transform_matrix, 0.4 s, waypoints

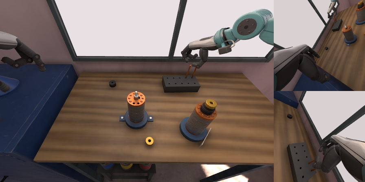R 637 -222 973, 6 5 -100, 80 59 8, 9, tips 17 30 106, 18 64 108, 6 44 74. L 419 288 1078, 0 0 -100, -87 50 0, 48, tips 15 -3 124, 15 -90 125, 6 -44 74. Base. Head 1 46. Camera 189 1 1267, 69 1 -72, 2 -100 0
right matrix: -0.593 0.803 0.059 0.637 0.805 0.591 0.053 -0.222 0.008 0.079 -0.997 0.973; gripper: 0.009; thumb: 0.017 0.030 0.106; index: 0.018 0.064 0.108; middle: 0.006 0.044 0.074
left matrix: -0.500 -0.866 0.003 0.419 -0.866 0.500 -0.001 0.288 -0.001 -0.003 -1.000 1.078; gripper: 0.048; thumb: 0.015 -0.003 0.124; index: 0.015 -0.090 0.125; middle: 0.006 -0.044 0.074
base: 0.000 0.000 0.000
head: 0.017 0.804

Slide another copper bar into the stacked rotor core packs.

right matrix: -0.668 0.742 0.066 0.649 0.745 0.665 0.057 -0.232 -0.002 0.087 -0.996 0.967; middle: 0.006 0.043 0.074
left matrix: -0.501 -0.866 0.002 0.419 -0.866 0.501 -0.001 0.289 0.000 -0.003 -1.000 1.077; gripper: 0.049; middle: 0.006 -0.044 0.073
